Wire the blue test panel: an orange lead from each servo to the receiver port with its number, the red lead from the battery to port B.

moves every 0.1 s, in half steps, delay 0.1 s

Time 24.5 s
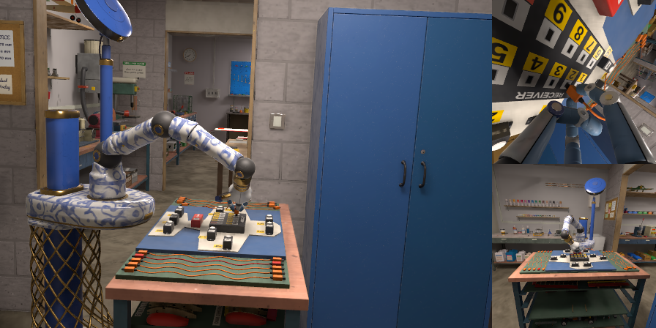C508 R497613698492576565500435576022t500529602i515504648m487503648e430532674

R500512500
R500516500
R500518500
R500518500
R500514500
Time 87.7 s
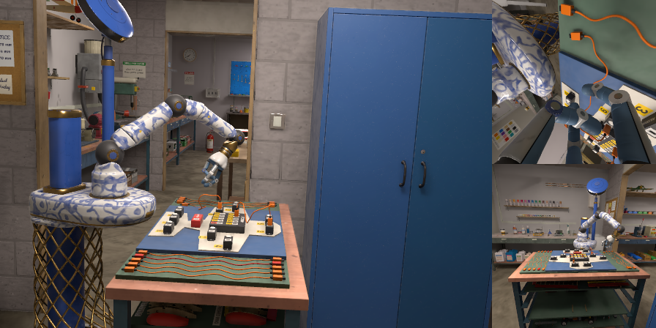C508 R457602772443577469581544461033t500528602i519512646m480512647e426519759

R473538543549474538500
R475538539546476532500
R475542530540480524500
R478544523534486519500
R481540515521492514500
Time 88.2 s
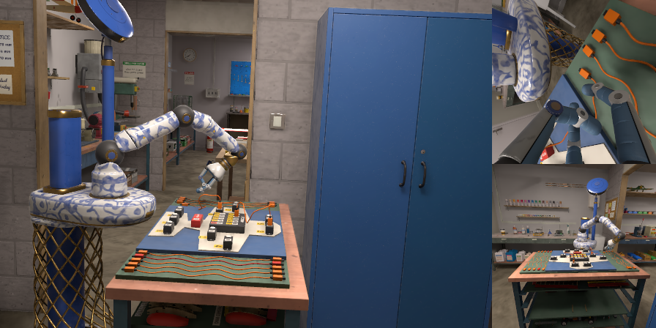C508 R450612783428567483568574502033t500528602i519512646m480512647e435529757

R486534509513496507500
R490526503507498502500
R494518499
R497510500500500500500
hold
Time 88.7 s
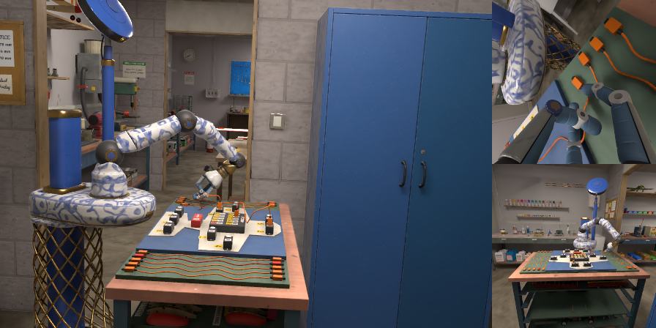C508 R447620785425564486563576511033t500528602i519512646m480512647e437534756

hold
hold
R486510496
R469522494
R461528493500498500500
R461530493
